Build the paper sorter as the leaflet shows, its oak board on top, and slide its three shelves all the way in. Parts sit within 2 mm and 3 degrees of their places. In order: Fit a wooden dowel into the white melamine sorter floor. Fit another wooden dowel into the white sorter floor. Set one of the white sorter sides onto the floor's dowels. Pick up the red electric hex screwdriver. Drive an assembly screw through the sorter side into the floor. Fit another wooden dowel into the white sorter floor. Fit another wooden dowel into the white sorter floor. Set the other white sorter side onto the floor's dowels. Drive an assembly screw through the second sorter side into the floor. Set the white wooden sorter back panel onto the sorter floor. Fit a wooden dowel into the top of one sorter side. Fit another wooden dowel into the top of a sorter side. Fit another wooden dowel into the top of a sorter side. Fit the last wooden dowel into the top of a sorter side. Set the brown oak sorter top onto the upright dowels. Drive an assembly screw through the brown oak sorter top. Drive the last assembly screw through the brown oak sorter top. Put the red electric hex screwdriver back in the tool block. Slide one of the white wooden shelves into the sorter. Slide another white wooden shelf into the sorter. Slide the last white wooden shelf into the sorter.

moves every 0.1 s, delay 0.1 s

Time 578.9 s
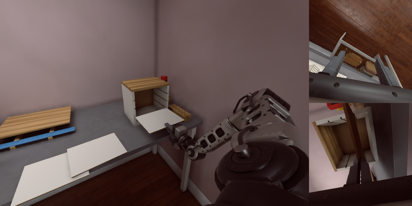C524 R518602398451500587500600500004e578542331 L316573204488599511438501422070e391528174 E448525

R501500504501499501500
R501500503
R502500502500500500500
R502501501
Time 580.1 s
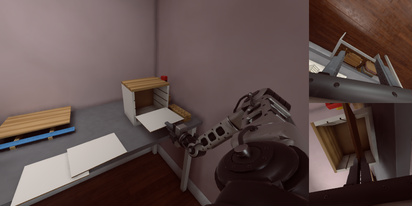C524 R519602401450500587500600500004e578541331 L316573204488599511438501422070e391528174 E448525

R500500502501502500500
hold
R499500500501502501500
R499500500501502500500
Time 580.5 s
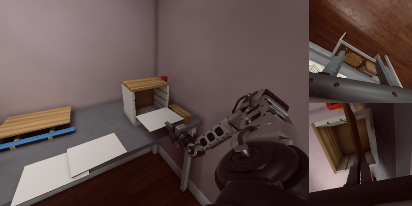C524 R519602402451500587500600500004e578542331 L316573204488599511438501422070e391528174 E448525

R499500500501501499500
R500499501
R500498501500501501500
R500497500500501502500
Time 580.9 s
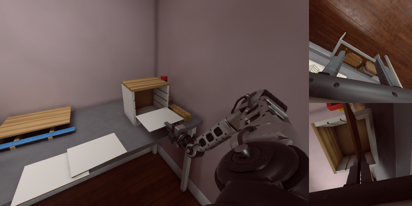C524 R518603402452499588500600501004e577542332 L316573204488599511438501422070e391528174 E448525

R500497500500501502500
R500498501
R500500501502501500500
R500501501503501499500
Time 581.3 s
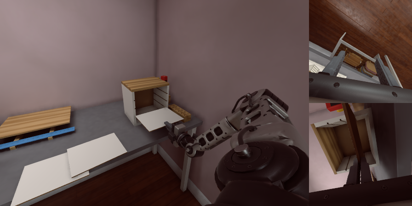C524 R518602402452500588500600499004e577542331 L316573204488599511438501422070e391528174 E448525

R500502500
R499500500
R498498501500501501500
R497498501500502501500
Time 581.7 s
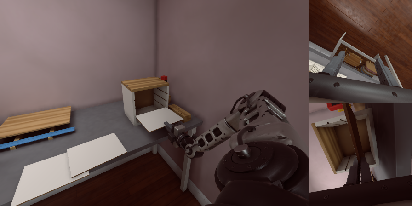C524 R518603402453499588500600501004e577543332 L316573204488599511438501422070e391528174 E448525

R496499502
R495499504
R495499505
R495499506
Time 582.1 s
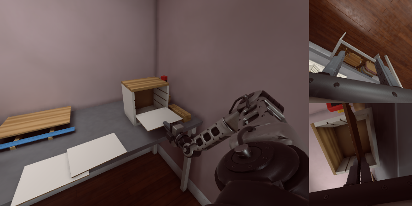C524 R516603403454499589500600501004e576543332 L316573204488599511438501422070e391528174 E448525

R496499506
R497499504
hold
hold
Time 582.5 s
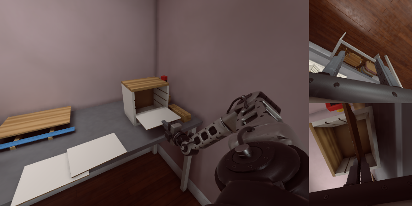C524 R515603405454499589500600501004e575544333 L316573204488599511438501422070e391528174 E448525

hold
R498499502
R496499506
R492499512
R489499518
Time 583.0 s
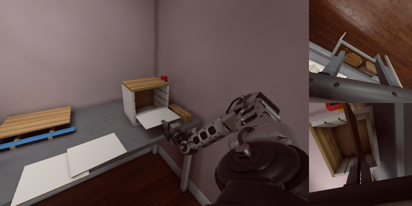C524 R514603406455499589500600501004e574545333 L316573204488599511438501422070e391528174 E448525

R486499523e486506507
R484499526e483507508
R483499527e481508508
R484499527
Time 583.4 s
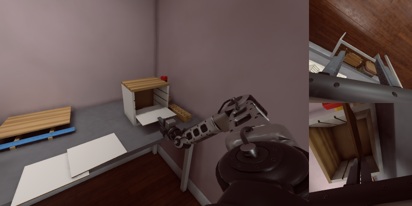C524 R508603416455499589500600501004e569548336 L316573204488599511438501422070e390528174 E448525

R484499527
R484499527
R485498524
R487498520
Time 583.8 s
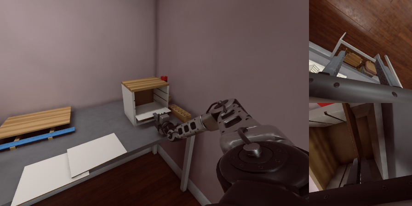C524 R502603428455499589500600501004e560553339 L316574204488599511438501422070e391528174 E448525

R490499515
R492499512
R494499509
R495499507
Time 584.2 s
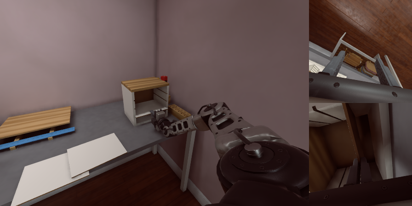C524 R497603436455499589500600501004e553556341 L316574204488599511438501422070e390528174 E448525

R496499505
R497499503
hold
R499499500
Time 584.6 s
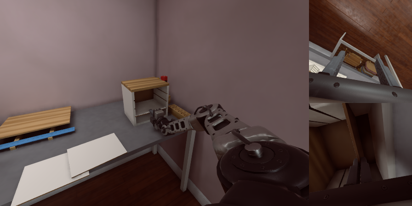C524 R496603438455499589500600501004e550558341 L316573204488599511438501422070e390528174 E448525

hold
hold
R499499499500499500522
hold
hold
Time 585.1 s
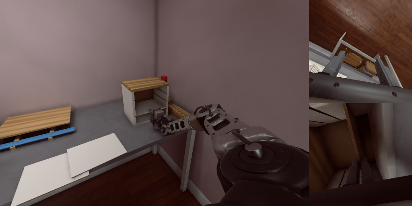C524 R496602438454500589500600500022e550558341 L316573204488599511438501422070e390528174 E448525

hold
R502501499
R503500495
R506500490
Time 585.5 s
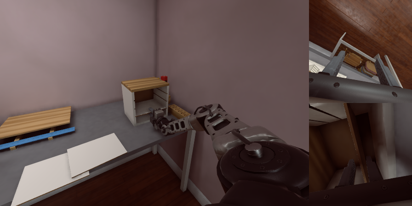C524 R496603438454499589500600501026e550557341 L316574204488599511438501422070e391528174 E448525

R510500482
R513500477
R512500479
R507500486501500500500
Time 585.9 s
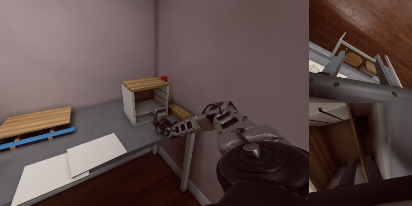C524 R500602430454499589500600500026e557554340 L316574204488599511438501422070e390528174 E448525

R503500493
hold
hold
hold
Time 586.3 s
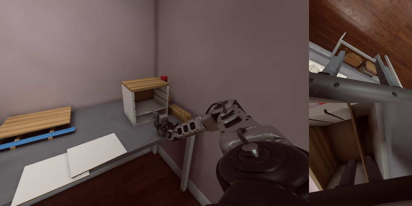C524 R502602427454499589500600501026e561553339 L316574204488599511438501422070e391528174 E448525

R500500495
R499500487
R499500474
R497500462
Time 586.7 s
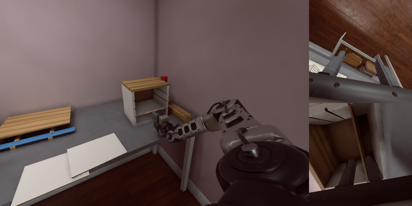C524 R501602423454499589500600501026e562552339 L316574204488599511438501422070e391528174 E448525

R497500451
R497500444
R497500440
R496500440
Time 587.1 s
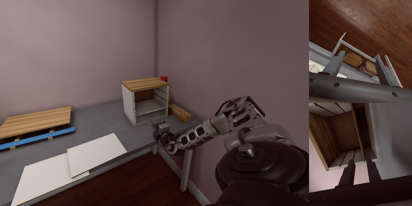C524 R500602401454499589500600501026e569549336 L316574204488599511438501422070e391528174 E448525

R496500440
R497500441
R497500447e495505502
R497500456
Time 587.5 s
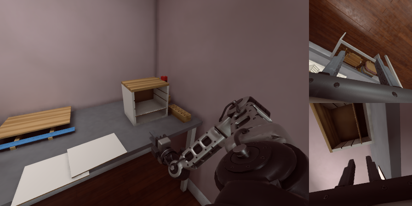C524 R498603376454499589500600501026e571549335 L316574204488599511438501422070e391528174 E448525

R497499469
R499500481
R499500492
hold
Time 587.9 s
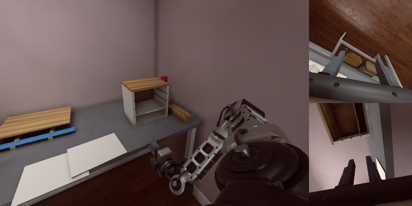C524 R498602364454499589500600501026e569551336 L316574204488599511438501422070e391528174 E448525

hold
R500500500
B500500501
B500500510
B500500526
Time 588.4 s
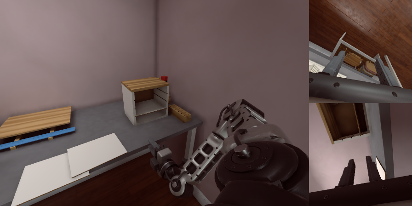C524 R497602364454499589500600501026e569552335 L316574204488599511438501422070e390528174 E448525

R499500499 L500500498 B500500544
B500500557
R499500500 L500500498 B500500563
B500500562
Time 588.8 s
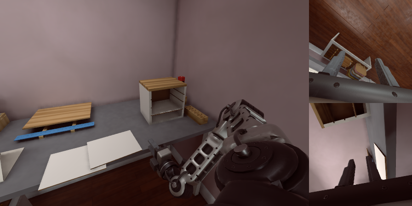C524 R497602364454499589500600501026e571552334 L316574204488599511438501422070e389528177 E448525

B500500556
B500500543
L500500501 B500500526
R501500500 L500500502
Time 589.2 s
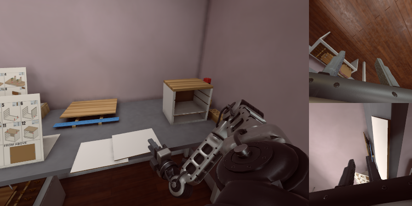C524 R497602364454499589500600501026e570552335 L316574204488599511438501422070e390528175 E448525

L500500503
R501500500
hold
hold
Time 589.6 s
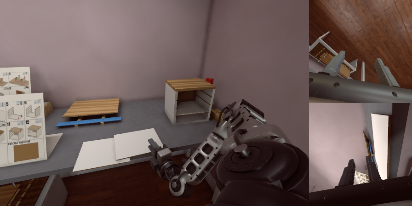C524 R497602364454499589500600501026e569552336 L316574204488599511438501422070e391528174 E448525

hold
R499500502497500501524
R498500504494500503500
R495500509489501505500
R493500515483501507500
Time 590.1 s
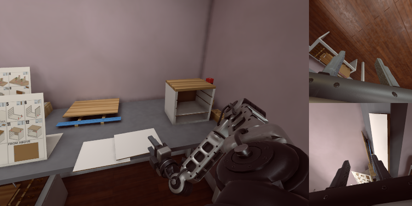C524 R497603365454503589497600495050e569551335 L316574204488599511438501422070e390528174 E448525

R491500520477502510500
R489500522474504511500
R488500522473506511500
R489501522473507511500
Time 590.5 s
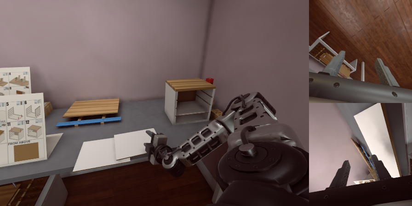C524 R492603374456526586481591463050e573545334 L316574204488599511438501422070e390528174 E448525

R490501522474508510500
R489501522474510510500
R489502522474512509500
R489502521474513508500
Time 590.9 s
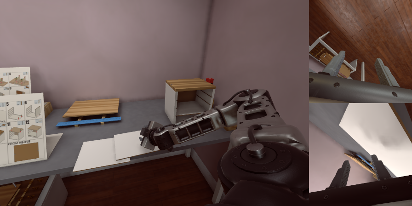C524 R488603384461551577461566436050e574542334 L316574204488599511438501422070e390528174 E448525

R490502521475514508500
R490502521475516507500
R490503521476517505500
R489504520476518504500
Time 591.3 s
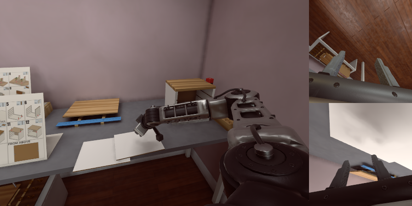C524 R483604394469573561439534428050e567543338 L316573204488599511438501422070e390528174 E448525

R490505520477519504500e468502512
R490505519478520503500
R490507519479521501500
R491510518479521500500
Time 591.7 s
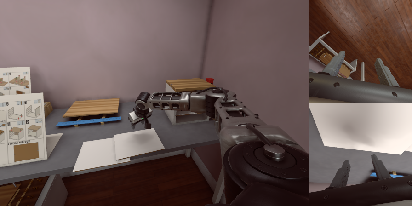C524 R479605402480589541419508442050e553545343 L316573204488599511438501422070e390528174 E448525

R493511514482519499500
R496513509486516498500
R498511505491512498500
R500508502494508498500
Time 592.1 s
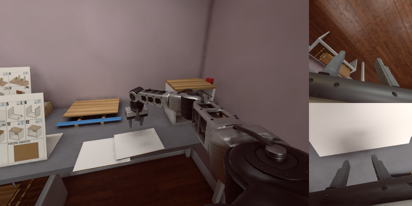C524 R476611407489597521407497465050e534548345 L316573204488599511438501422070e391528174 E448525

hold
hold
hold
hold
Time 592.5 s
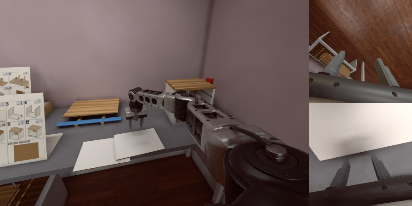C524 R476612408491598518405497469050e529548345 L316573204488599511438501422070e390528174 E448525

hold
R501500501
hold
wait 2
R500505501
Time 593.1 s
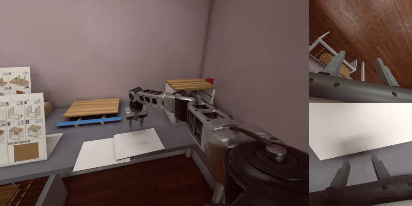C524 R476612408491598518405497469050e529548345 L316573204488599511438501422070e390528174 E448525

R499510502500501501500
R498513502
R498513502
R499510501
